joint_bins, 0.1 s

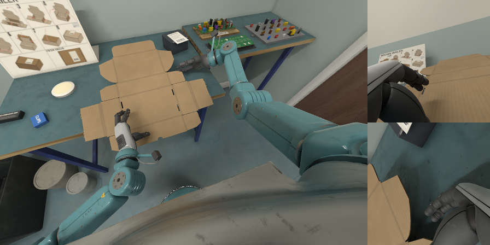R joints 63 11 11 47 60 -84 53, 697 -186 843, -1 100 -2, 67 -1 -74, 62, tips 15 8 124, 21 85 126, 4 85 126. L joints 22 29 -62 129 -54 -72 103, 473 71 802, 70 -34 -63, -71 -41 -57, 96, tips 16 12 123, 21 -106 124, 4 -107 126. Torso joints 184. Base. Camera 186 -22 1219, 48 -17 -86, -33 -94 0

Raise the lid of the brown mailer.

125 123 125 135 124 132 133 164 128 128 128 128 128 128 128 128 128 128 128 128 128 128 128 128 255 128 128 128 128 128 128 128 128 128 128 128 128 128
